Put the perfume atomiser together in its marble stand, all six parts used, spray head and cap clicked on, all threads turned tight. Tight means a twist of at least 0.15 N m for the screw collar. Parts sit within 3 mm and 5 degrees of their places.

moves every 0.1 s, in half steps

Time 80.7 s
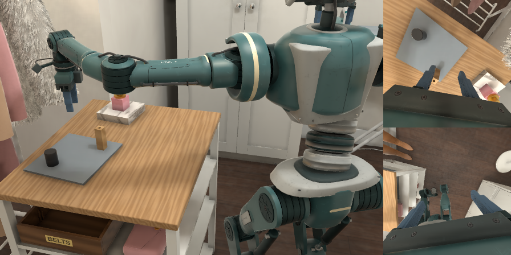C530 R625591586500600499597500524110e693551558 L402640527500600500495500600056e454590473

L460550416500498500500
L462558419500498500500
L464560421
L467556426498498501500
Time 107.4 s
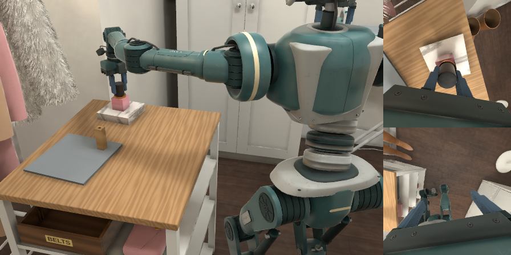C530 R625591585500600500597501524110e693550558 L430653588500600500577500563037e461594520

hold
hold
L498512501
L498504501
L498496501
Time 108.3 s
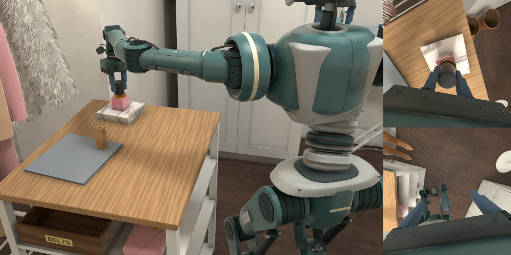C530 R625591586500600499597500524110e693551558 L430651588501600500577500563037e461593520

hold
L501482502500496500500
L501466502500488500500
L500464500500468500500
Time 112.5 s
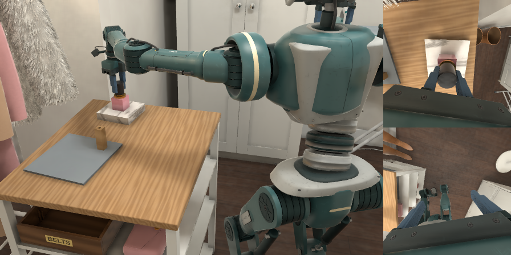C530 R625591586500600499597500524110e693551558 L430651589500600500553500585037e461594520

L500504500
L500504500
L500504500
L500504500
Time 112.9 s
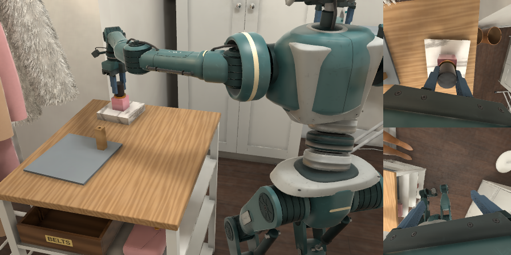C530 R625591586500600499597500524110e693551558 L430652589500600500553500585037e461594520

L498504501
L498506501
L498508501
L498512501
L498516501
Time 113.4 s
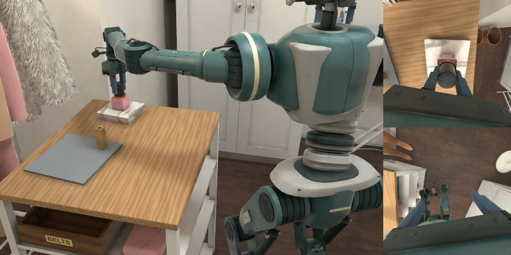C530 R625591585500600500597501524110e693550558 L430653589500600500553500585037e461594520

L497520502
L495524503
L495530503
L495534503
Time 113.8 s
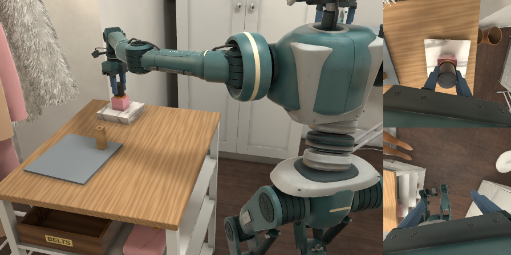C530 R626591585499600500597501524110e693550558 L430653588500600500553500585037e461594521

L495536503
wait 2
L495530503
L497522502
L498516501
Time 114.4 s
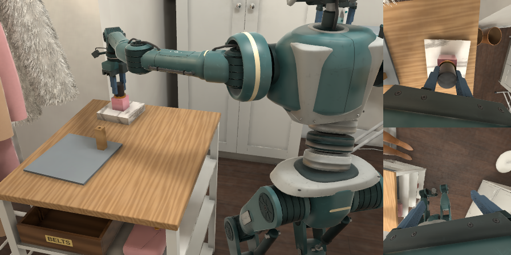C530 R626591585499600500597501524110e693551558 L430653589500600500553500585037e461595521

L498510501
L498506501
L498502501
L500500500
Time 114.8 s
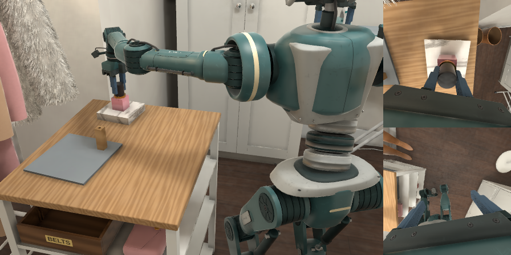C530 R625591586500600499597500524110e693551558 L430653589500600500553500585037e461594520

hold
L500498500
L500496500
L500494500
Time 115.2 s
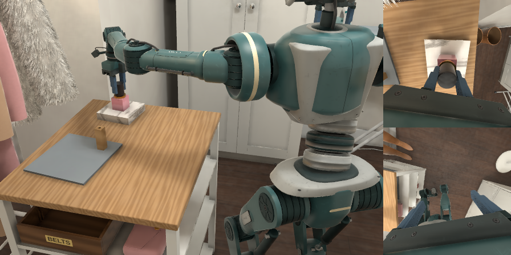C530 R625591586500600499597500524110e693550558 L430652589500600500553500585037e461594520

L500496500
hold
hold
hold
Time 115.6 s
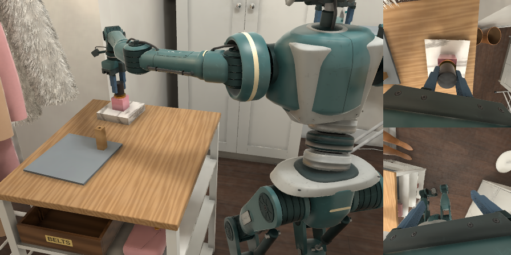C530 R625591586500600499597500524110e693550558 L430652589500600500553500585037e461594520

L500476500
L500450500
L500434500
L498438494499496498500
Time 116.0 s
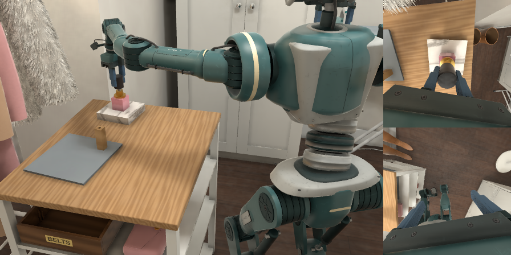C530 R625591586500600499597500524110e693550558 L430643589500600500553500584037e460591520

L489458473499478498500
L478482450498458501500
L471510432500444500500
L469528425500436500500
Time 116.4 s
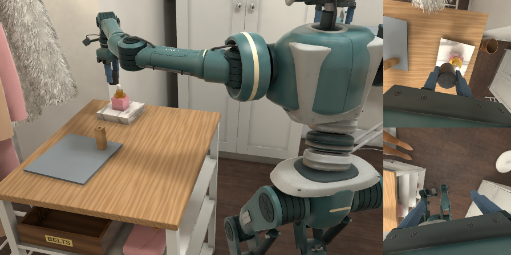C530 R625591586500600499597500524110e693550558 L426638580500600500530500595037e457589512

L466536421499434498500e480506427
L467536423500434500500
L467536423500434500500
L468538420500432500500
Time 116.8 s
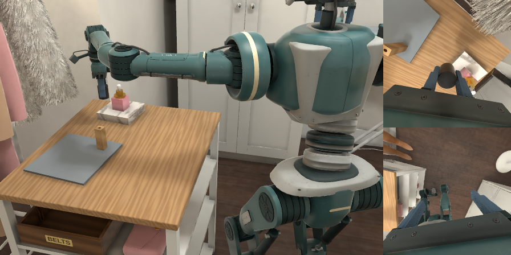C530 R625591586500600499597500524110e693550558 L419646563500600499483501598037e454591497

L466536421500432500500
L466536421500434500500
L466540421500436500500
L468544420500436500500
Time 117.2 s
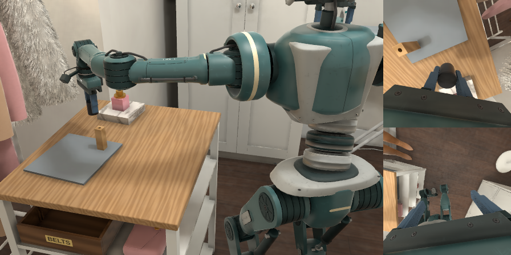C530 R625591586500600499597500524110e693550558 L412654547500600500439501579037e453592485

L466554421500444500500
L468562427500454500500
L475560442500472500500
L482552459500486500500
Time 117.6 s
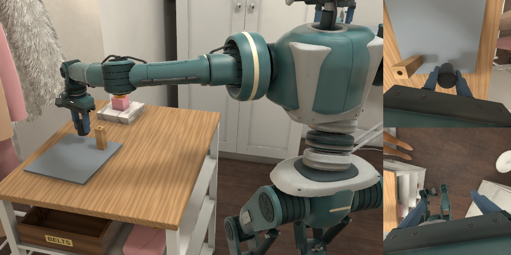C530 R625591586500600499597500524110e693550558 L406666532501600499416501554037e454592478

L491538480
L497524495
L501514502
L501510502
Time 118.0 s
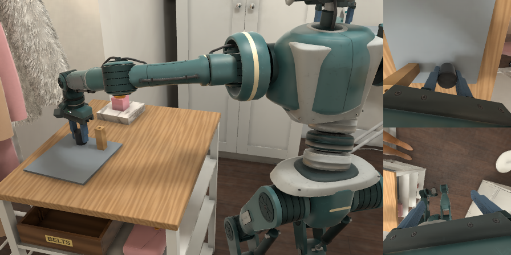C530 R625591586500600499597500524110e693550558 L405672530501600500415501553037e454593478

L500506500
L500504500500500500517
L500504500
hold
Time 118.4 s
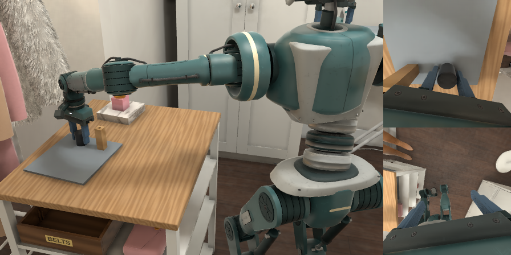C530 R625591586500600499597500524110e693550558 L405673530501600500415501553047e454593478

hold
hold
hold
L500470500500488500500
L500440500500474500500
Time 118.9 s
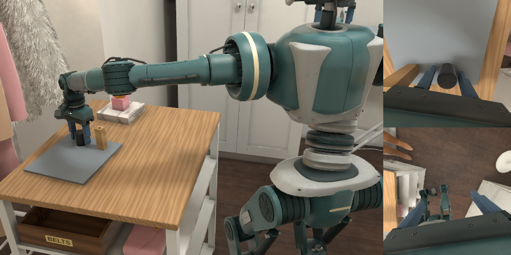C530 R625591586500600499597500524110e693550558 L405671530501600500414501550054e454593478

L500412500500464500500
L502400503500458500500
L504394509500452500500
L503394519499446498500
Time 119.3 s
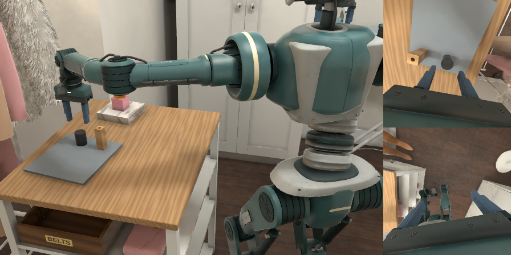C530 R625591586500600499597500524110e693550558 L405651531500600500403500523054e454590474

L507402539499442498500
L511416560500440500500
L517444583498444501500
Re499500498 L520472598497448499500e499492588
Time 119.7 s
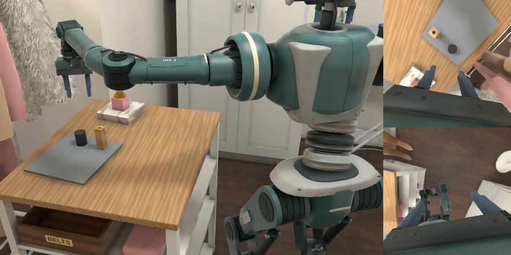C530 R625591586500600499597500524110e693550558 L407633542500600500402500481054e453590484

L525490606499452498500
L530494605500454500497
L541500600501454502500
L548502600501454502497
